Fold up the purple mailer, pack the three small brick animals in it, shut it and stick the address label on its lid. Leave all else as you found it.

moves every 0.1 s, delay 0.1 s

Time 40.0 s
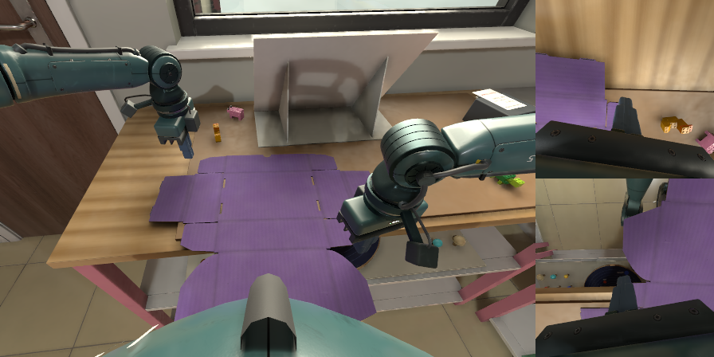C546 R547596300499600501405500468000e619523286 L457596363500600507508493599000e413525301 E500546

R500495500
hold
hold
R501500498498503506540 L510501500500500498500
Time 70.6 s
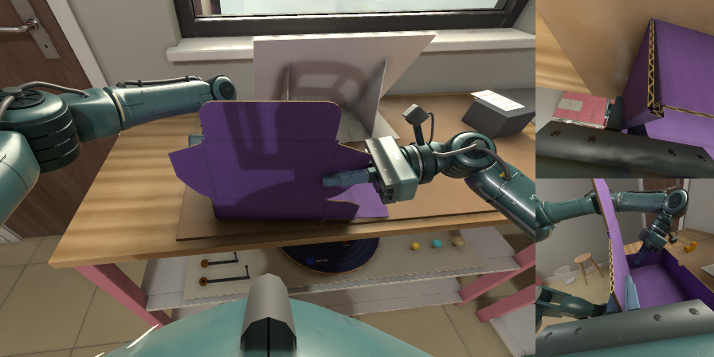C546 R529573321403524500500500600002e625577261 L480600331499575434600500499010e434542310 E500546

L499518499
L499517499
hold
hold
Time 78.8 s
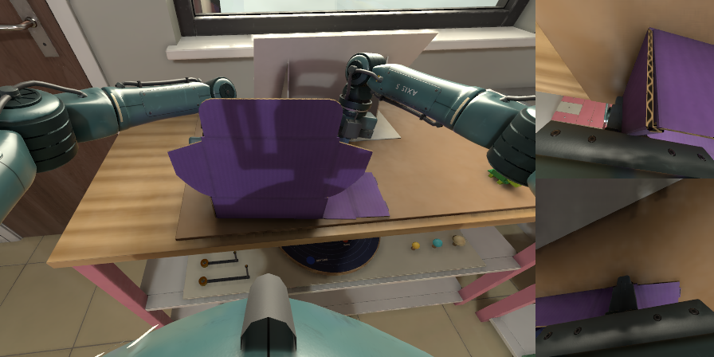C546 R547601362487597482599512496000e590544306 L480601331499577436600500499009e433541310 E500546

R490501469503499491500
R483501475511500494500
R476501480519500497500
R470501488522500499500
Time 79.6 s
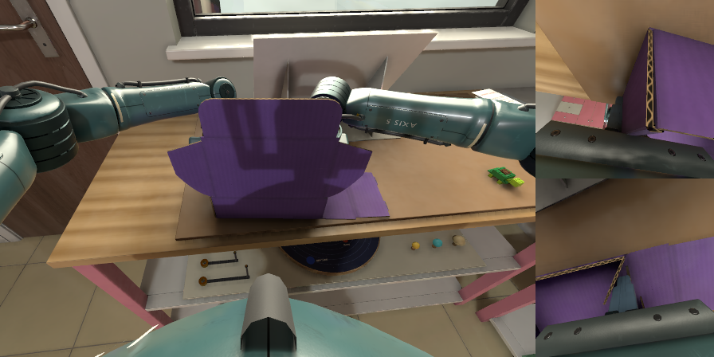C546 R528601347500599516600500499000e597542304 L480601331499577436600500499009e433541310 E500546

R487498515500500501500
R496488508
R501475499
R508462493500500501500 L499506497
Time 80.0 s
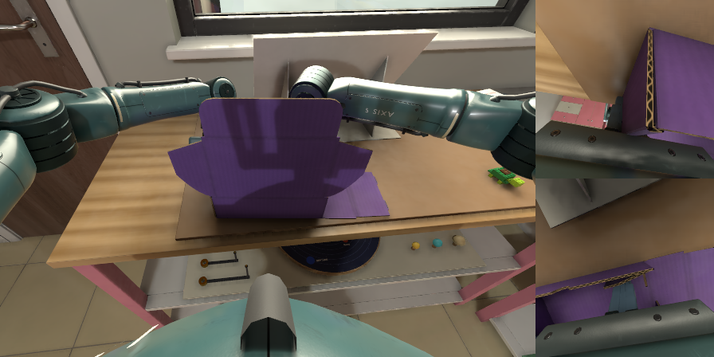C546 R524598351500599516600500499000e590542307 L480601331500577436600500499009e433541310 E500546

R515457490499500504500
R529472490498499510500
R543492490497499516500
R552503490496498520500 L499505497495500499500
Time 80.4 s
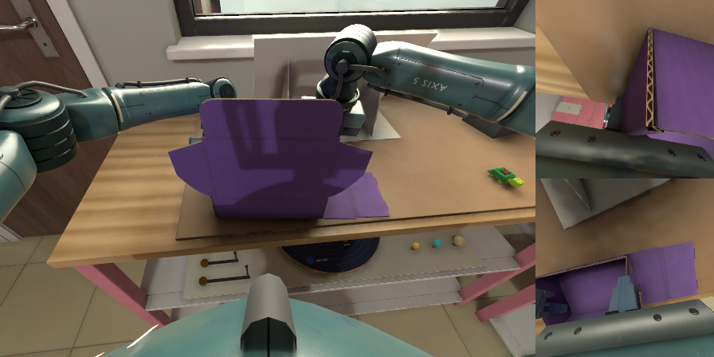C546 R533584347489598514599511499000e600536302 L480601331500577436600500499009e433541310 E500546

R553506490495498522500 L499505497495500498500
R554506490495498522500 L499505497495500497500
R555505490496498522500 L499505497495500496500
R554504490496498521500 L499505497495500495500
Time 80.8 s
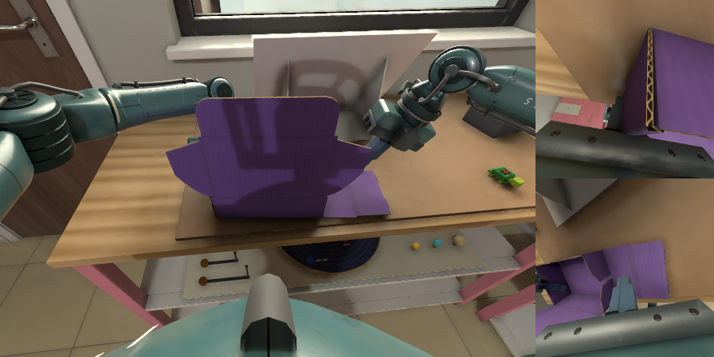C546 R557585342458591507591542500000e624543282 L480601331502577436600497499009e432541310 E500546

R553506491496498521500 L499505497495500495500
R541518493497498516500 L499505497495501496500
R526531496498499510500 L499506497495501497500
R511534498499499505500
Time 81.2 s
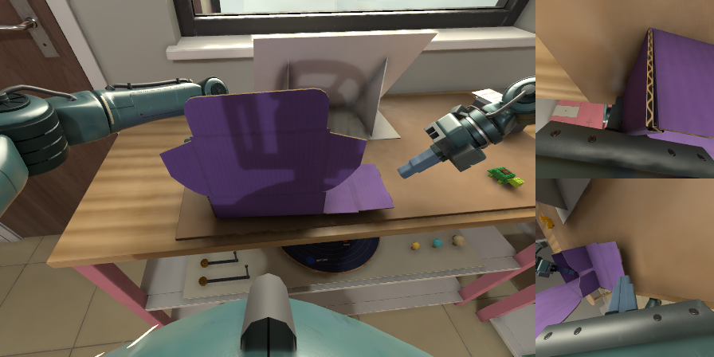C546 R577591339435576502576565499000e633547266 L479601331506577436600491499009e430542309 E500546

R502531500
R494520501
R490509501
R484503501
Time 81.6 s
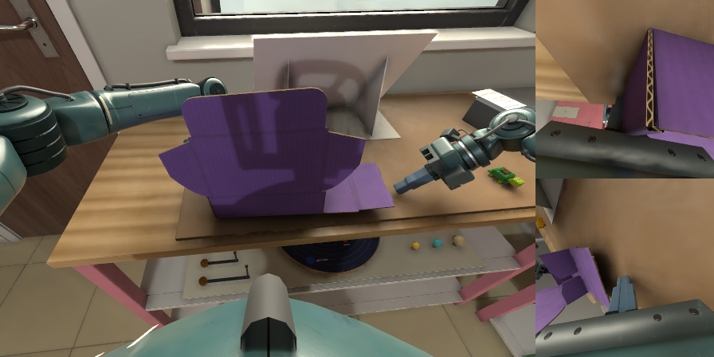C546 R577601339433574501574567499000e633551266 L479601331507577436600490499009e429542309 E500546

R479501501
R478498501 L500505497495500500500e505503501
R480493502499501500520e498497506 L500505497495500501500e508502501
R482486500498501500500 L500505497495500503500
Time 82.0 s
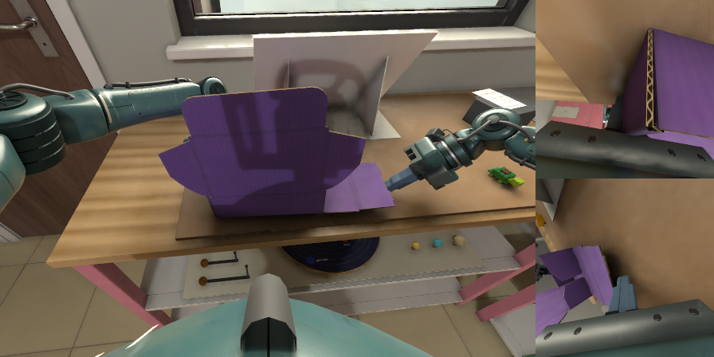C546 R568601339433574501574567499000e632552268 L479601331507577436600491499009e430541309 E500546

R483482497496500500540 L501506497495500504500
R487485492489499498540 L501506497495500505500
R491490488484499496540 L501505497495500504500
R494495487485499494538 L501505497495499503500
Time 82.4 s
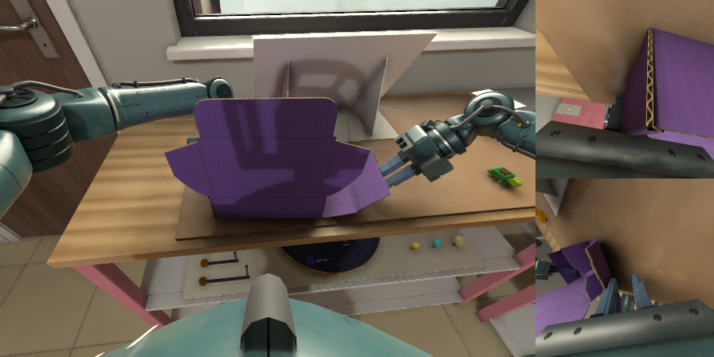C546 R563594336435575493576565492030e630550271 L479601331500577436600498498009e432541310 E500546

R496497490488498494500
R496499494493498496500 L502505497495498500500
R497502496
R497504497
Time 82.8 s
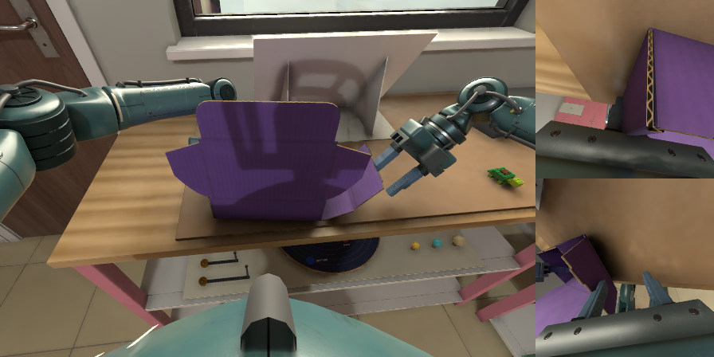C546 R562592334440578483580558485063e628549275 L479601331498577436600500497009e433540310 E500546

hold
R496504497
R493502493496500498500
R489499488493500496500
R483493486486497492500
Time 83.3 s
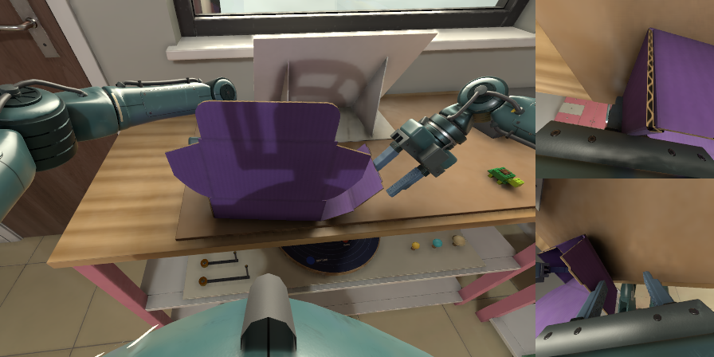C546 R562591333440578483580557483063e629548275 L479601331497577437600501496009e433540310 E500546

R478489485479493487500
R476489487477491485500
R481484493479491485500
R481485495480490486500e460486538
